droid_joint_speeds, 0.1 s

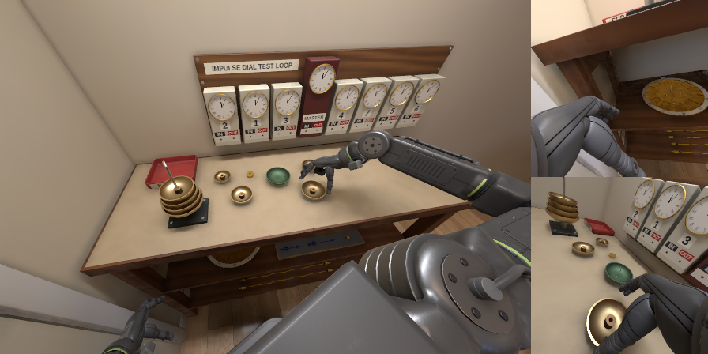R joints 106 112 -108 121 103 -54 -3, 359 -398 899, -6 30 -95, 98 22 0, 81, tips 13 -11 103, 20 88 105, 5 90 105, -8 34 55, -19 34 49. L joints -28 21 -8 133 20 -59 31, 335 139 706, 1 -43 -90, -100 -5 1, 81, tips 13 10 103, 18 -89 104, 3 -89 105, -11 -90 102, -24 -88 86. Torso joints 639. Base. Head -33 44. Camera 119 -47 1313, 60 -39 -70, -55 -83 0

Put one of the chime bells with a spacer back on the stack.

[-0.07, -0.06, -0.22, -0.07, -0.05, 0.25, -0.11, 0.00, 0.000, 0.000, 0.000, 0.000, 0.000, 0.000, 0.000, 0.000, 0.000, 0.000, 0.000, 0.000, 0.000, 0.000, 0.000, 0.00, 0.00, 0.00, 0.00, 0.00, 0.00, 0.00, 0.00, 0.000, 0.000, 0.000, 0.000, 0.000, 0.000, 0.000, 0.000, 0.000, 0.000, 0.000, 0.000, 0.000, 0.000, 0.000, 0.000, 0.000, 0.000, 0.00, 0.00, 0.00]
